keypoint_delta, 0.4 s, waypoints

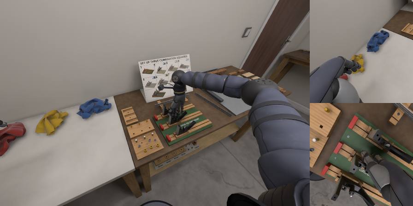R 143 480 397, 28 53 -80, -17 85 50, 28, tips 55 104 74, 27 144 97, 5 151 105, -18 145 98, -40 123 85. L -437 265 141, 0 100 0, 24 0 -97, 96, tips 15 12 123, 21 -106 124, 4 -106 125, -13 -107 122, -28 -104 102. Base. Camera 571, 0 68 74, 100 0 0

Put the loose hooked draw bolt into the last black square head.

R477500489500496498499504503t501500500i500501500m500502497r500500500 L500500500 B500500500
